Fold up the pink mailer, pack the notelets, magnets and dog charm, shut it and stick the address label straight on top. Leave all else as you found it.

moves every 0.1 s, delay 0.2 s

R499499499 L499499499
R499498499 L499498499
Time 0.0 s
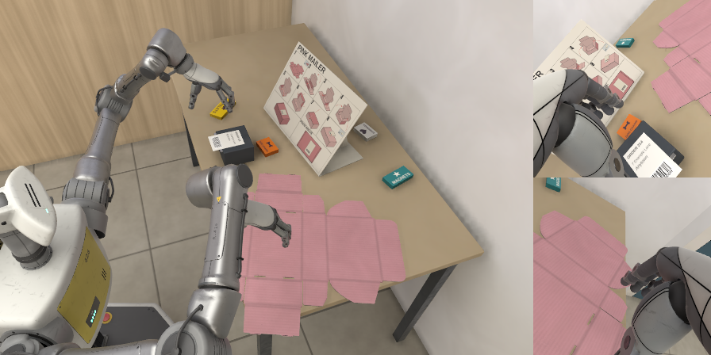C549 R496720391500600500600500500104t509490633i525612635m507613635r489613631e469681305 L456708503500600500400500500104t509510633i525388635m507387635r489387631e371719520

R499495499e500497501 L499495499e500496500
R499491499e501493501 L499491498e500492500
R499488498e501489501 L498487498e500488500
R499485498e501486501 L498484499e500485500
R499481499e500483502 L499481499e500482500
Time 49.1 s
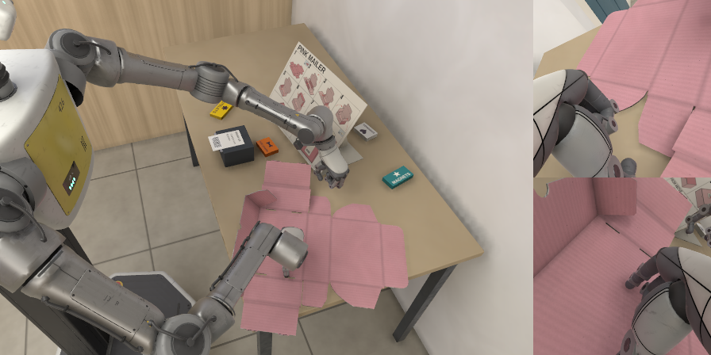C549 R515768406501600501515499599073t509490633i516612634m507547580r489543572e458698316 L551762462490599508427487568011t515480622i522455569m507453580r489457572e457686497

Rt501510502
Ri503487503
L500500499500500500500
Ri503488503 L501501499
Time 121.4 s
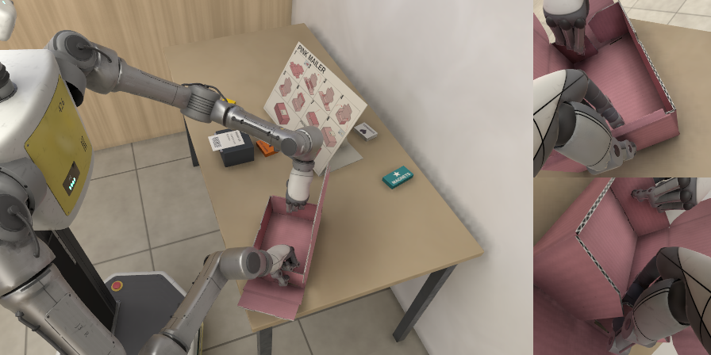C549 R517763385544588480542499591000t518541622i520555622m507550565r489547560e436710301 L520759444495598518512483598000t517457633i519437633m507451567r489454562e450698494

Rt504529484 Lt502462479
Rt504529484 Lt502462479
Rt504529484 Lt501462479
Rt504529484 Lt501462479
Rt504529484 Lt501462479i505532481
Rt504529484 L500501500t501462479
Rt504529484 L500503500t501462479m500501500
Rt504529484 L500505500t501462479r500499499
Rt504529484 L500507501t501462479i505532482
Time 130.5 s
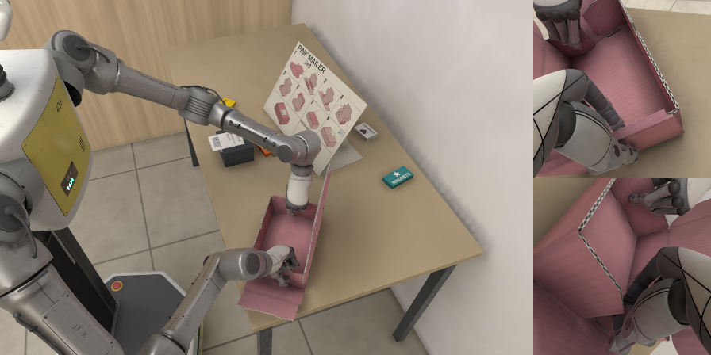C549 R517763385544587481542498591000t518542622i520555623m507550566r489547560e436710301 L521762443502598520512480597000t516463635i519444631m507452561r489453559e449699493

Rt504529484 Lt504469488
Rt504529484 Lt504469488
Rt504529484 Lt504469488
Rt504529484 Lt504469488
Rt504529484 L496522504499499504500t502480494i501505498m500500503r500500501
Rt504529484 L496522504501499503500t500497499i500501500m500500501
Rt504529484 L496522504503499503500t500501500i500499500m500500501r500500501
Rt504529484 L496520506504499503500
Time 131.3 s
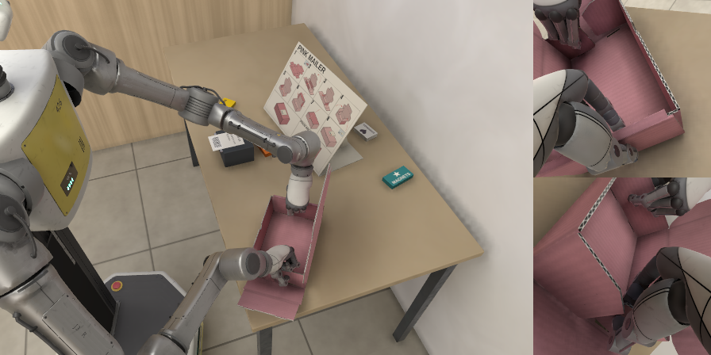C549 R517763385544587481542498591000t518542622i520555623m507550566r489547560e436710301 L521762442502598521512479597000t516464635i519445631m508452560r489453558e449699493

Rt504529484 L497517508504499502500i500498500m500500502r500500501
Rt504529484 L497515508503499502500i500499500r500499503
Rt504529484 L497513508503498502500t501493499i499498502m500501502r500500505
Rt504529484 L497513508504497502500t501492498i499499501m500501503
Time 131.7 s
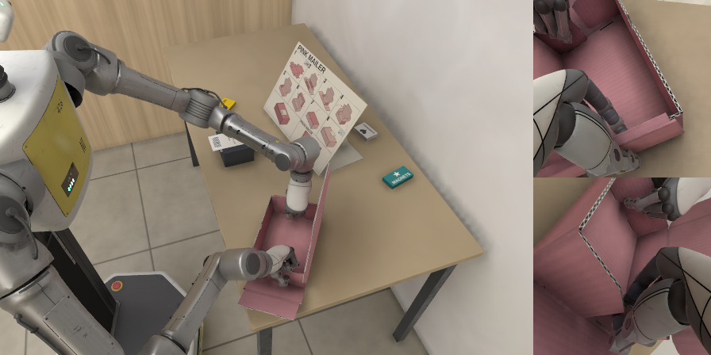C549 R517763385544588481542498591000t518542622i520555623m507550566r489547560e436710301 L521765442504596528512472595007t515471636i519444631m508452561r489454555e450700491

Rt504529484 L497513507503498502500t502491498m500501504r499500506
Rt504529484 L497512507501498502500i500501500m499501504r499500508
Rt504529484 Lt502491498i499492503m499500507r499501512
Rt504529484 Lt502484496i500498501m499499514r500502515
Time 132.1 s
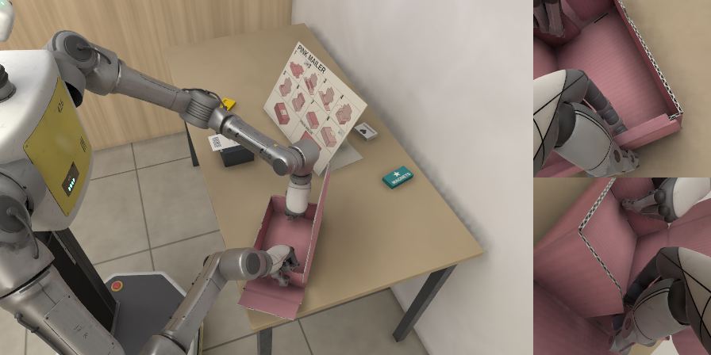C549 R517763385544588481542498591000t518542622i520555623m507550566r489547560e436710301 L521765443505594534512466593006t515469635i518442632m508453564r490454555e450699491

Rt504529484 Lt502477493i501509497m500499509r500502508
Rt504529484 Lt503473490i503520492m500499501r500501501
Rt504529484 Lt503474490r500500499
Rt504529484 Lt502477492i502512495m500500497r500500498
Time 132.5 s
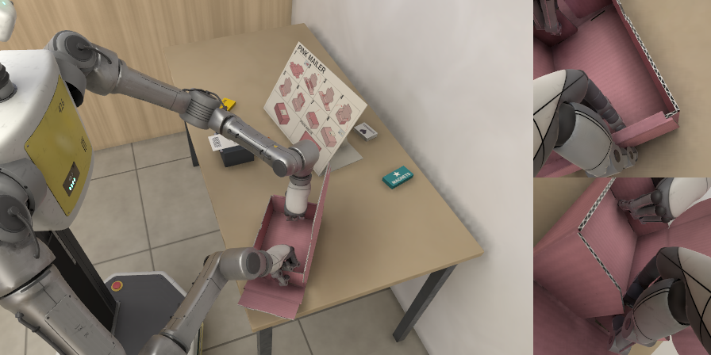C549 R517763385544588481542498591000t518542622i520555623m507550566r489547560e436710301 L521766443505594534512465593001t516463633i518440633m507453576r489454566e450700491

Rt504529484 Lt502479493i502510496m500500497
Rt504529484 Lt501486496i501507497m500500498r500501499
Rt504529484 L498505503499498502500t500497499i500502499m500500501r500501501
Rt504529484 L498503503t500501500i500499500
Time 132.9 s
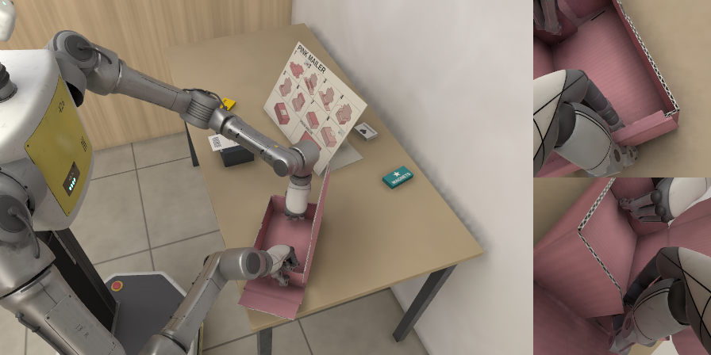C549 R517763385544588481542498591000t518542622i520555623m507550566r489547560e436710301 L521766443504594534512466593000t516463633i518442633m507453571r489451564e450700490

Rt504529484 L498501502498498502500
Rt504529484 L498499501498498503500i500499500
Rt504529484 L498498500t500500499i500499500
Rt504529484 L499497500499499502500
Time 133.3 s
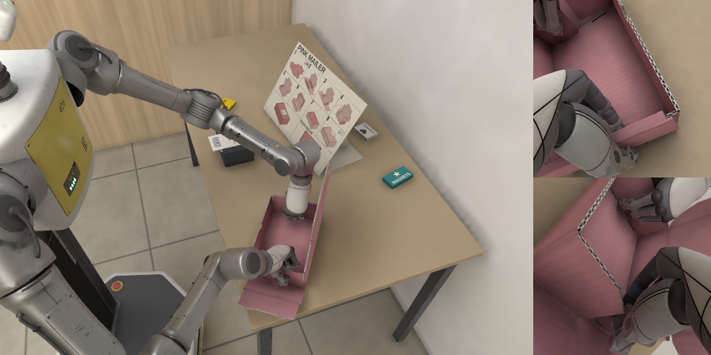C549 R517763385544588481542498591000t518542622i520555623m507550566r489547560e436710301 L520766443502594533512467594003t516465634i518440633m507453573r489451564e450699490

Rt504529484 L499495500
Rt504529484 L500492500498499500500
Rt504529484 L500490501497499500500
Rt504529484 L501490501497500501500t501497500
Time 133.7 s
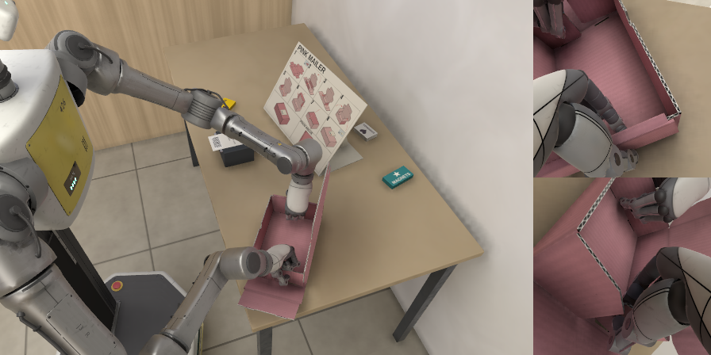C549 R517763385544588481542498591000t518542622i520555623m507550566r489547560e436710301 L520765443499595532512468594005t516467633i518440633m507453573r489452566e451699490

Rt504529484 L503490500496500501500t501495500r500501499
Rt504529484 L504490499495499500500
Rt504529484 L506491499493499500500t501493499r500501498
Rt504529484 L508492500492499501500t502491498
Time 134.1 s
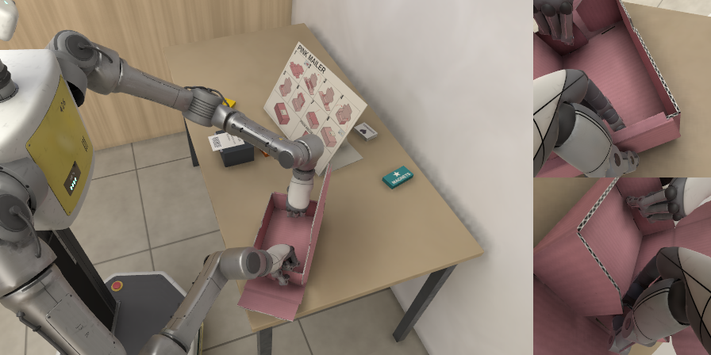C549 R517763386544588481542498591000t518542622i520555623m507549567r489547560e436710301 L521761443498596528513472595007t515470634i518440633m507453573r488451566e451698491

Rt504529484 L507494500492499501500t502489497
Rt504529484 L505495499494499500500t503487497
Rt504529484 L503496500496499500500t503484496
Rt504529484 Lt503482496
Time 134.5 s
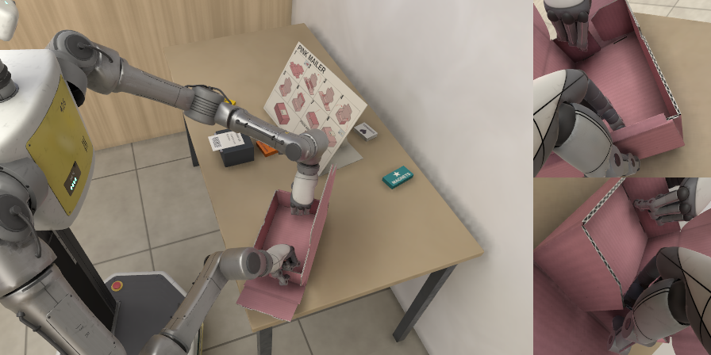C549 R517763386544588481542498591000t518542622i520556623m507549567r489547560e436710301 L524759442497598520513481597011t515474635i518440633m507453573r488451567e453696490

Rt504529484 Lt504480495r501502496
Rt504529484 Lt504479494
Rt504529484 L499499500t504477494
Rt504529484 L496502500499498500500t505476493r500502495
Rt504529484 L494505500t505475492r500503495
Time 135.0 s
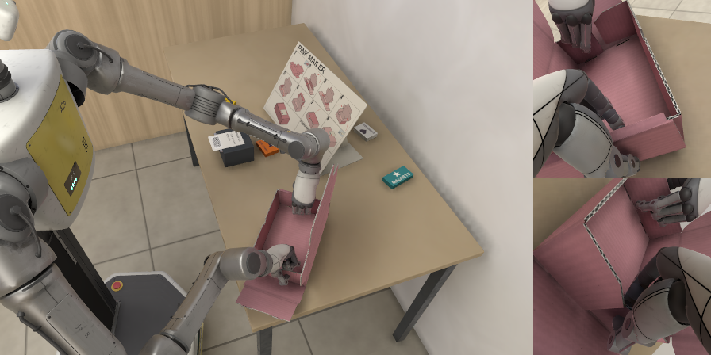C549 R517763386545588481542498591000t518542622i520556623m507549567r489547560e436710300 L524759442497598519514482597011t515474635i518440633m507453573r489450567e453696490

Rt503529484 L493507500500498499500t505474492r500503495
Rt503529484 L493507500500499499500t505473492r500503494
Rt503529484 L493507500500499500500t505473491
Rt503529484 L494507500r501503494
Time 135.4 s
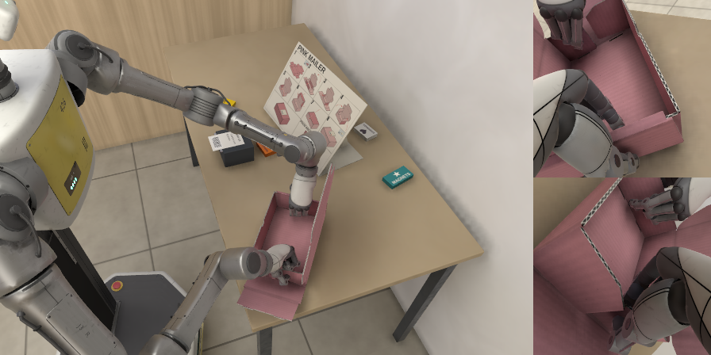C549 R517763386544588481542498591000t518542622i520555623m507550567r489547560e436710300 L522762442497598522514479597008t515471634i518440633m507453573r489451566e452697491

Rt503529484 L496503500499498499500t505474491
Rt503529484 Lt505474491
Rt503529484 Lt505473491r500503497
Rt503529484
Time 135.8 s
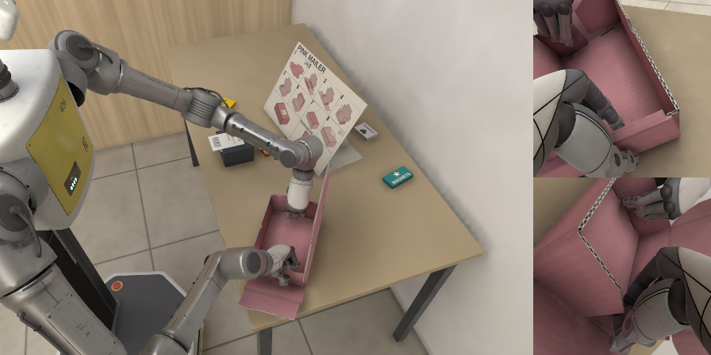C549 R517763385544587481542499591000t518542622i520555623m507550567r489547560e436710301 L520764443498597524514476596006t516468633i518440633m507453573r489452563e450699491

Rt503529484 L500498499t505474491i499498500r500503498
Rt503529484 Lt504479492i499491501m500500502r500503498
Rt503529484 L499498498t503485494i499485502m500501504r501507501
Rt503529484 L499498497498498500500t503487494i499486502m500500505
Rt503529484 L499498497t502488495i499491501m500501504r501508504
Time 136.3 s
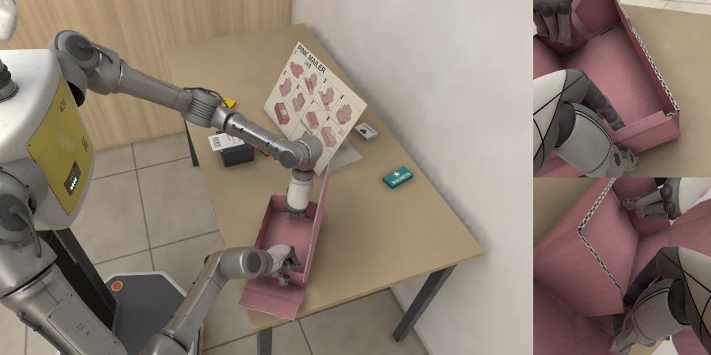C549 R517763385544587480542499591000t518542622i520555623m507550567r489547560e436710301 L520764443498597524514476596009t515469634i517434633m507453574r489452563e450699491

Rt503529484 L498498497t502488496i499496501m500500502r501506504
Rt503529484 L498498498t502489497m500500502r500505505
Rt503529484 L499495499t502489498r500503505
Rt503529484 L501492499t502490498
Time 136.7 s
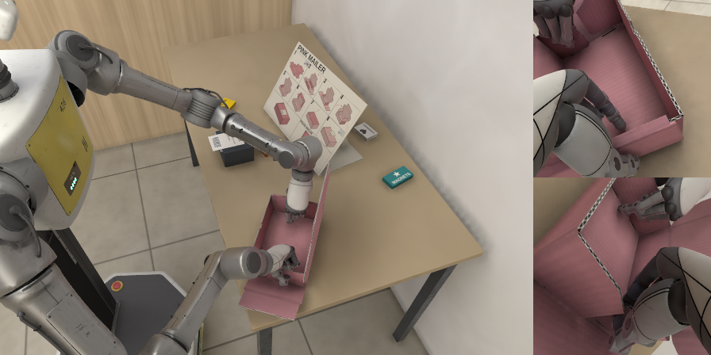C549 R517763385544587480542499591000t518542622i520555623m507550567r489547560e436710301 L520764441498597524513477596019t515473633i516422635m507454579r490461567e450699491

Rt503529484 L502489499498499501500t502490498i500499500r500501504
Rt503529484 L502488500t502491499r500500502
Rt503529484 L505490501496499501500r500499502
Rt503529484 L507492501495499501500t502491499r500498502
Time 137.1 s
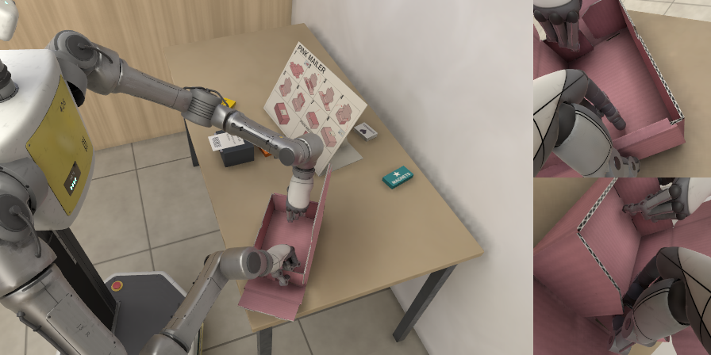C549 R517763385544588481542499591000t518542622i520555623m507550567r489547560e436710301 L521761441498597523513478597021t514475634i516421635m507453580r490461571e450699491

Rt503529484 L508494501496499501500t502491498r500498502
Rt503529484 L506496501497499501500r500499501
Rt503529484 L503497500t501492498
Rt503529484
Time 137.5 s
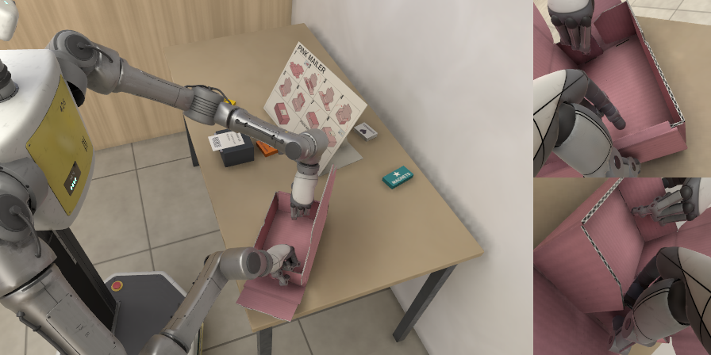C549 R517763385544588481542498591000t518542622i520555623m507550567r489547560e436710301 L524758441497598518513482598023t514476634i516421635m507453580r490457575e452697491

Rt503529484 Lr499501499
Rt503529484 Lr499501498
Rt503529484 L499500500499500500500t501496500i500503500r500500497
Rt503529484 L500505501498501500500t500498500i500505500
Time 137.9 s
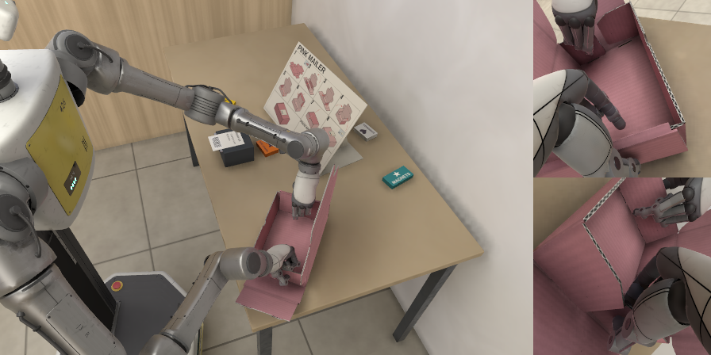C549 R517763385544588481542498591000t518542622i520555623m507550567r489547560e436710301 L524758441497598518513483598023t514476634i516421635m507453580r489456575e453696490

Rt503529484 L500508502498501501500t500499500i500505500
Rt503529484 L500507502499501501500i500505500
Rt503529484 L499504501501501500500i500505500
Rt503529484 L499504501502501499500t500496499i500502499
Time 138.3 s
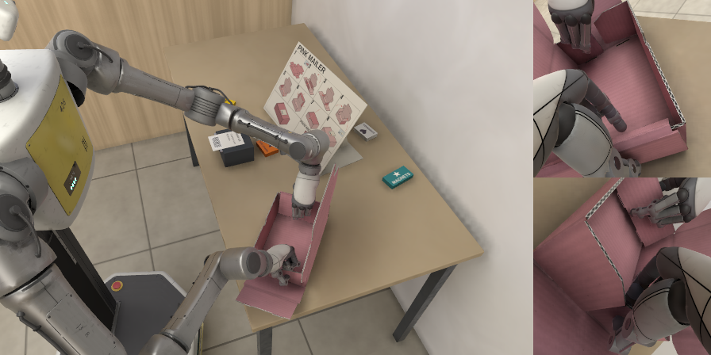C549 R517763385544588481542499591000t518542622i520555623m507550567r489547560e436710301 L525761441497599516515485598022t514478635i516425636m507453580r489456572e453696489

Rt503529484 L499503501503501499500t502479495i503518495m500500498r500500498
Rt503529484 L499502501504501500500t504464488i506532487m500500496r500500497
Rt503529484 L500500500505502500500t505456482i507537482r500500497
Rt503529484 L500499499505502500500t505458481i504519490m500500497r500500497
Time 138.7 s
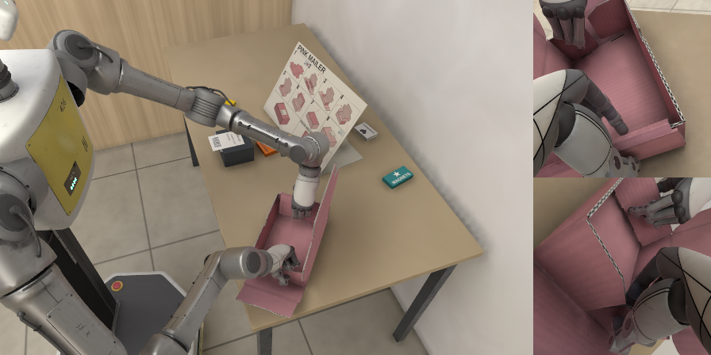C549 R517763386544587480542499591000t518542622i520555623m507550567r489547560e436710301 L525762442498598519517481597012t515473634i518437633m507453579r489456571e454696488

Rt503529484 L501499499505502500500t505458480i503514493m500500497r500500497
Rt503529484 L501500499505502500500t505458480m500500497r500500497
Rt503529484 L500500500504501500500t505459480m500500497r500500497
Rt503529484 L500500501503501500500t505459479i504517491m500500497r500500497
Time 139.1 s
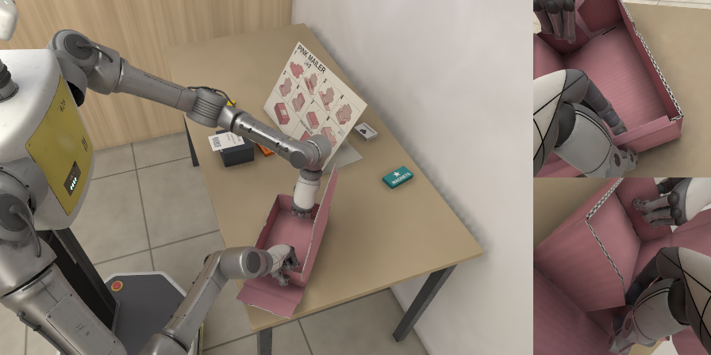C549 R517763385544587480542499591000t518542622i520555623m507550567r489547560e436710301 L525763443499596528520473594000t516467633i519448629m507453574r489454569e455695486

Rt503529484 L500500501503502500500t505460479m500500497r500500497
Rt503529484 L500500502503502500500t505460479m500500497r500500497
Rt503529484 L500500502503502500500t505461480i504518490m500499497r500499497
Rt503529484 L500500503503501500500t505462480
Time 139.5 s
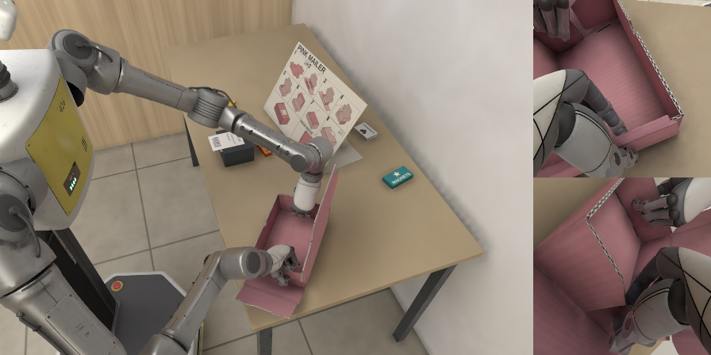C549 R517763385544587480542499591000t518542622i520555623m507550567r489547560e436710301 L526763443500595532523469592000t516466633i519447630m507453571r489454566e457694485

Rt503529484 L500500503503501499500t505461480m500499498r500499497
Rt503529484 L499500503503501499500t505461480
Rt503529484 L499500503t505461480r500500498
Rt503529484 Lt505462480r500501498
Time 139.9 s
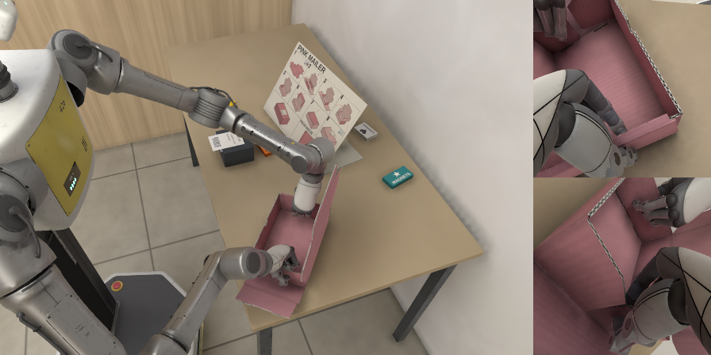C549 R517763385544587480542499591000t518542622i520555623m507550567r489547560e436710301 L526762444501594534525467591000t516465633i519446630m507452568r489453563e457693484

Rt503529484 L500500503t504462480
Rt503529484 Lt505462480
Rt503529484 Lt505462480
Rt503529484 Lt505462480
Rt503529484 Lt505461480i504519491
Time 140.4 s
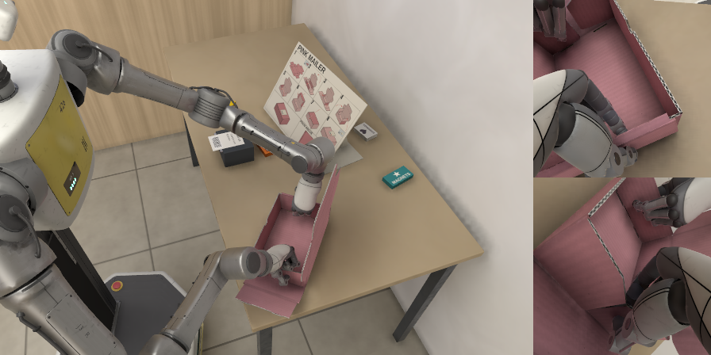C549 R517763385544587480542499591000t518542622i520555623m507550567r489547560e436710301 L526762444501594534526467591000t516465633i519445630m507452567r489453561e458693484

Rt502520491i504484489 Lt505461480
R499499500t500505498i501496498m500500501 L499501503t505462480
R499497500t500499500i500501500 L499502502t505462479
R500495500 L499502502t505462480
R499493500t500499500i500501500 L498502501t504463480
R497490500500500500500 L498503501t504463480
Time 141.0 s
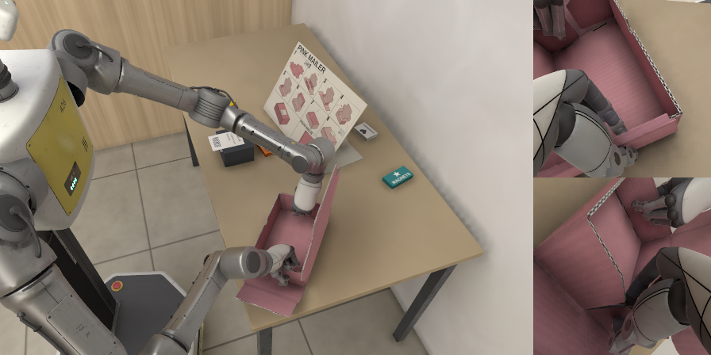C549 R517763385544588480542499591000t518540623i520557623m507551568r489547560e436710301 L526763444500594534526467591000t516464633i519445631m507452567r489453560e458693484

R495486500t499496499i499504499m500499501r500499501 Lt504463481
R493482501500502501500t499493499i499510499m500498505r500498505 L498503501t504462481
R493479504501506502500t499490500i498514499m500497506r500499506 Lt504462480
R495476511503515504500t498490500i498513500m500496506r500499506 Lt504462480
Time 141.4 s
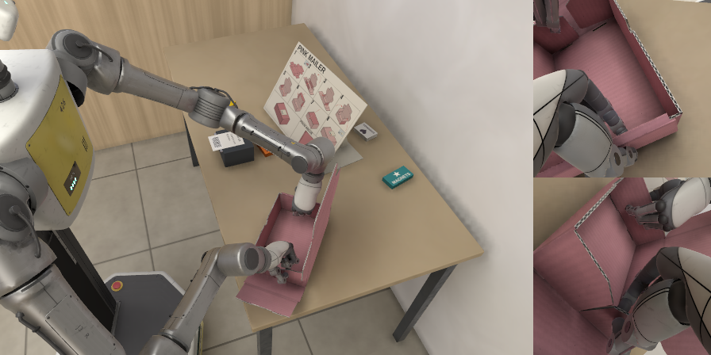C549 R515758385544588480543499590001t518538622i519560623m507550569r489546561e437709299 L526763444501594534526467591000t516464632i519445631m507452567r489453560e458693484

R496475517504523506500t499494500i499507501m500500506r500499505 Lt504462480
R495474520505526507500i500502501m500500505r500498504 Lt504462480i503518491
R494474521507527507500m500501504r500499503 Lt504462480
R490476523512525504500 Lt504462479i503518491
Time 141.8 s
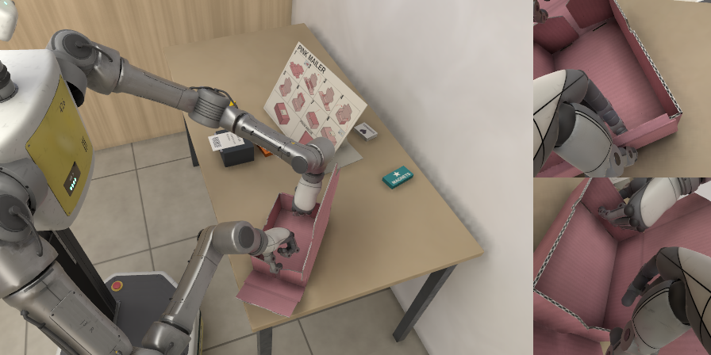C549 R513748390532592476564498577017t516528622i517574623m507547577r489544569e438712306 L526763444501594534526467591000t516464632i519445631m507452567r489453560e458693484

R486478525515524500500e488518535 L498503501t504461479
R483481525517523498500e482519534 Lt504462480
R483483524518521497500e478519533 Lt504462480
R485486521516518497500e481515528 Lt504462480
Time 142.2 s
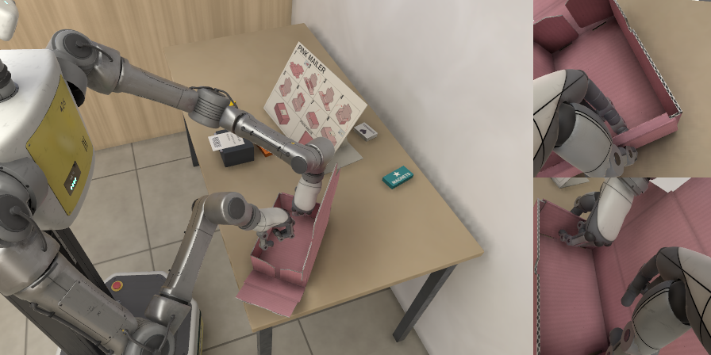C549 R507737402519597488590488543017t516527622i518574623m507547580r489543571e433721326 L526763444501594534525466591000t516464632i520445631m507452567r489453560e458693484

R489489516511513498500e491507517 Lt504462480
R494495508506507499500e498501507 Lt505462480
Lt505462479
R499500500 Lt505462479
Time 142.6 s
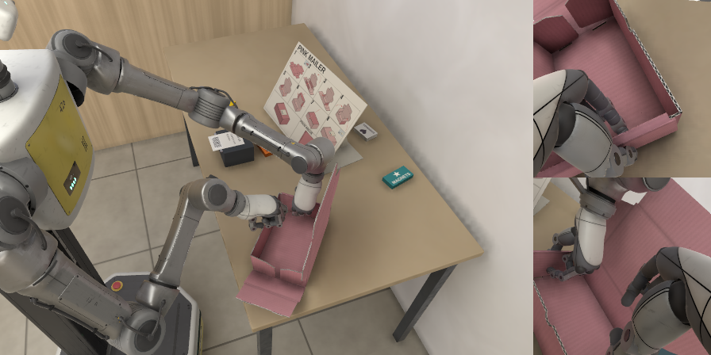C549 R502732409521598501596479521017t516527622i518574623m507547580r489543571e428725334 L526763444501594534525467591000t516464632i520445631m507452567r489453560e458693484

Lt505462480
Lt505462480i502518492
Lt505462480
R498499499 Lt505462480
R498498499 Lt505462479
Lt505462479
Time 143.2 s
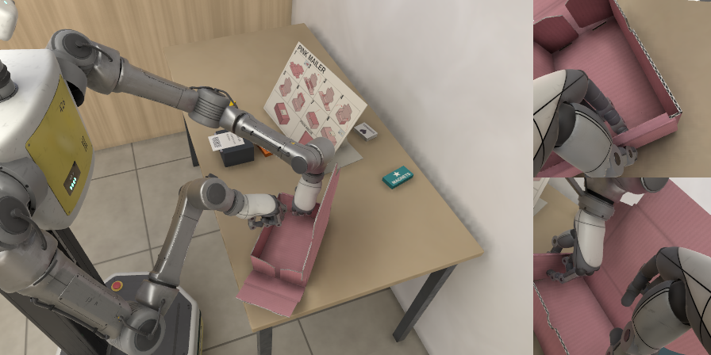C549 R502733409521598502596479521017t516527622i518574623m507547580r489543571e428725334 L526763444501594534525466591000t516464632i520445631m507452567r489453560e458693484

Lt505462479
Lt505462479
Lt505462479
Rt501505502i499506503m499500503 Lt505462479
Rt504526503i500524507m499503523r500499511 Lt505462479
Rt509553496i504558497m497541553r498515543 Lt505462479
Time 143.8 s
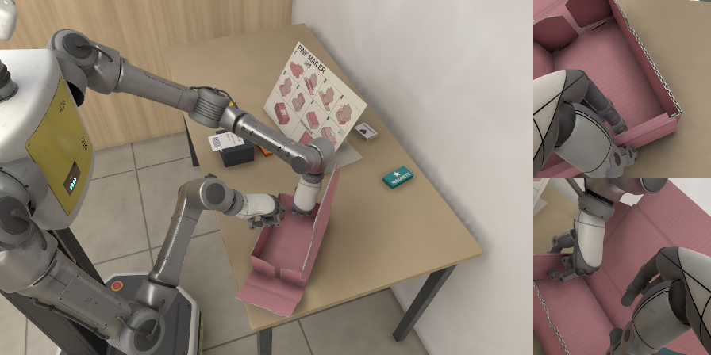C549 R502732409521598502596479521017t516528622i518574624m507547580r489543571e427725334 L526763444501594534525466591000t516464632i520445631m507452567r489453560e458693484

Rt511561485i510568481m497598539r494565556 Lt505462479
Rt510549478i509551475m499607506r492609521 Lt505462479
Rt506526483i508523482r494595488 Lt505462479
Rt502509493m501519489 Lt505462479
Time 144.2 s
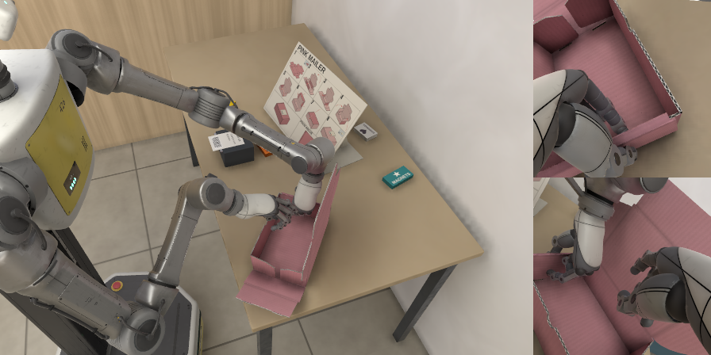C549 R502732409521598502596479521028t526584618i524641617m503617636r485582629e427725334 L526763444501594534525466591000t516464632i520445631m507452567r489453560e458693484

Rt500501498i500496505m501502498r500510491 Lt505461479
Rt499493500i492468525m500474513r501487510 Lt505461479
Rt497477496i489433533m500419509r503436523 Lt506461479
Rt494458487i493413521m502397471r507399493 Lt506461479
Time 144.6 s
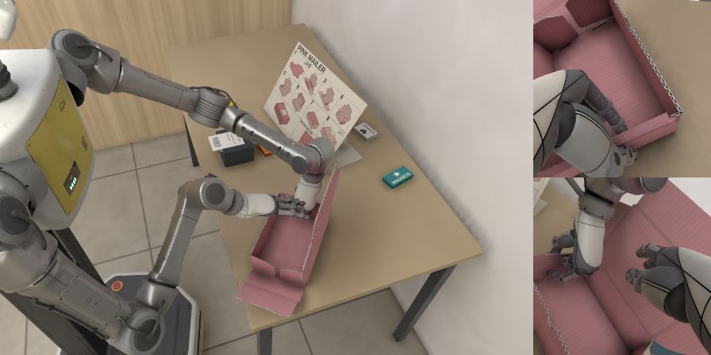C549 R502732409521598502596479521032t529599605i526645616m505651623r481651611e427725334 L526763444501594534525466591000t516464632i520445631m507452567r489453560e458693484

Rt495458484i498432504m502426449r507411456 Lt506461479
Rt497475484i501464498m503473457r503456449 Lt506461478
Rt499491490r501492468 Lt506461478
Rt500496496i500498500m500499495r501500488 Lt506461478
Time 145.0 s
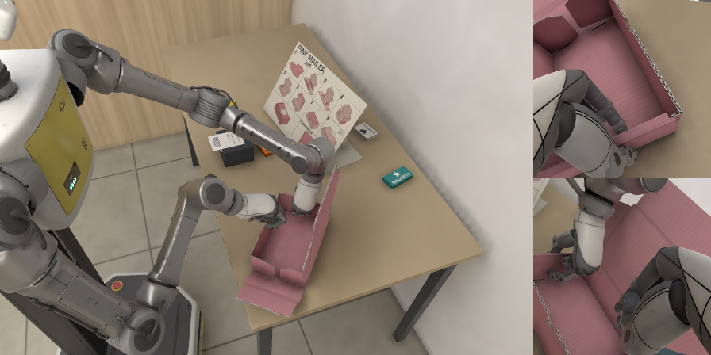C549 R502732409521598502596479521000t523556594i518562637m506549590r488546592e427725334 L526763444501594534526466591000t516464632i520445631m507452567r489453560e458693484

Rt500496497i500494498r500500494 Lt506461478
R501502508501502498500e507497501 Lt506461478
R503504519502505495500r500500499e515493503 Lt506461478
R505507530504509491500e517492512 L498502501t506461478
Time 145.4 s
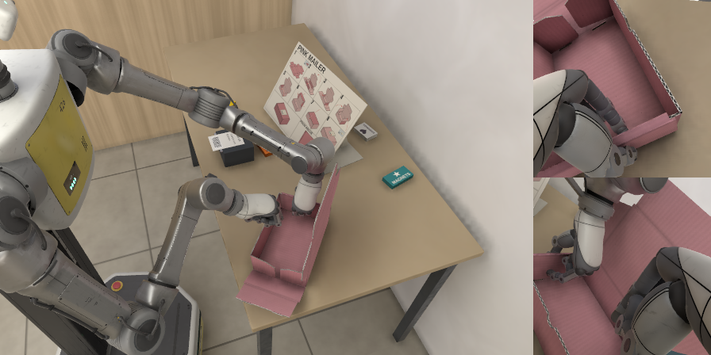C549 R502732409522598502596479520000t523549587i518552635m506547581r489544572e427725334 L526763444501594535526466591000t516464632i520445631m507452567r489453560e458693484

R507509538506512489500e509497527 Lt506461478
R508510542507513488500i500502501e500501539 Lt506461478
R507510544507512487500e496500544 L498501501t506461478
R508511540505509490500e498497541 Lt506461478
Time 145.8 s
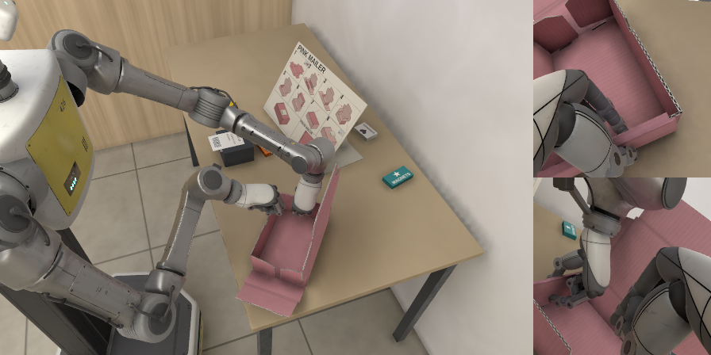C549 R506736423535594504594465504000t522547587i519550634m506547581r489544571e433723340 L526763444501594535526466591000t516464632i520445631m507452567r489453560e458693484

R509511534503506494500e506492533 Lt506461478
R510512529502503497500e518485524 Lt506461478
R511512526e526480518 Lt506461478
R510510522e525480515 Lt506461478
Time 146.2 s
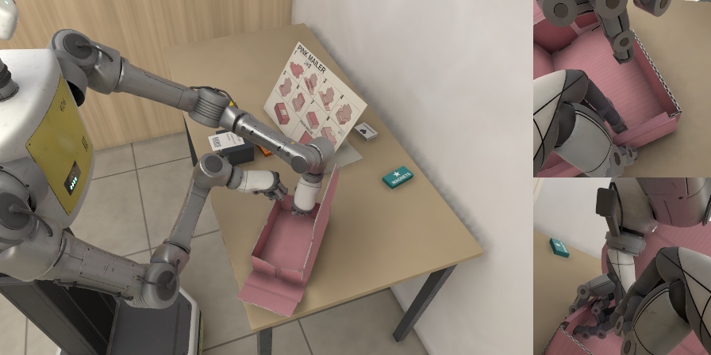C549 R510741440547588504588454490000t522548587i519551634m506547581r489544571e433722357 L526763445501594534526466591000t516464632i520444631m507452567r489453560e458693484

R508507517e520483513 Lt506461478
R504504510e512489508 Lt506461478
Lt506461478
Lt506461478
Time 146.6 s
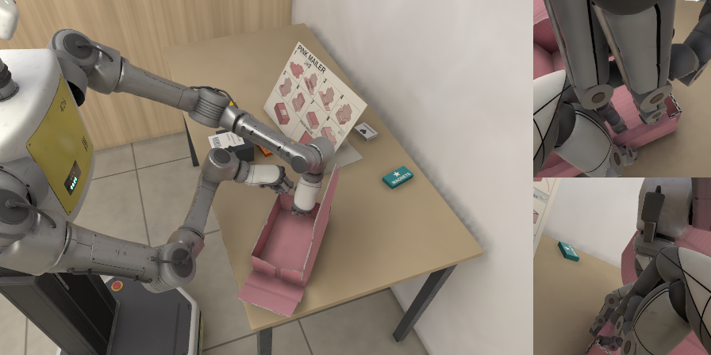C549 R515745449548588504588453490000t522548587i519551634m506547581r489544571e442714365 L526763445501594534525467591000t516464632i520444631m507452567r489453560e457693484

Lt506461478
Lt506461478
Lt506461478
R500500499 Lt506461478
R500502499e504497500 Lt506461478
R500505498e506496499 Lt506461478
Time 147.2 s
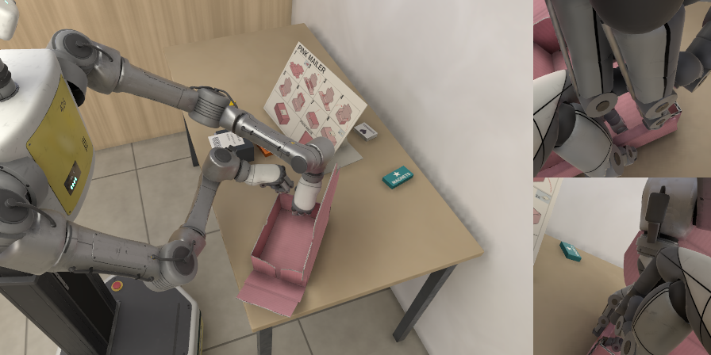C549 R515745450547588505588453490000t522548587i519551634m506547581r489544571e443713365 L526763445501594534525467591000t516464632i520444631m507452567r489453560e457693484

R500506497e506496498 Lt506461478
R500505498e506495498 Lt506461478
R500506498e506495499 Lt506461478
R500508497e506496499 Lt506461478
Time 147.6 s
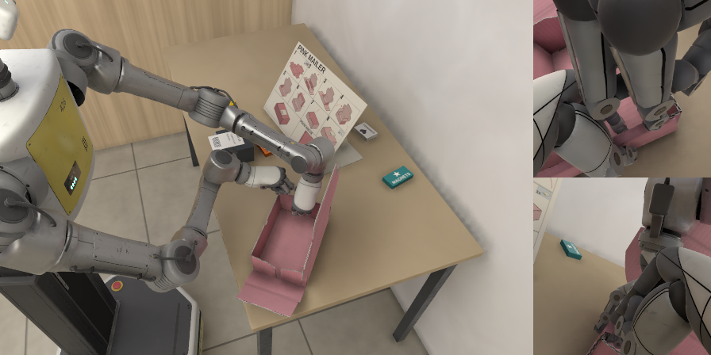C549 R515747450547588505588453490000t522548587i519551634m506547581r489544571e445712364 L526763445501594534525466591000t516464632i520444631m507452567r489453560e457693484

R500509496500500500500e505497498 Lt506461478
R501513496e505497499 Lt506461478
R502516495e504497499 Lt506462479
R503519495e503498500 Lt507462478
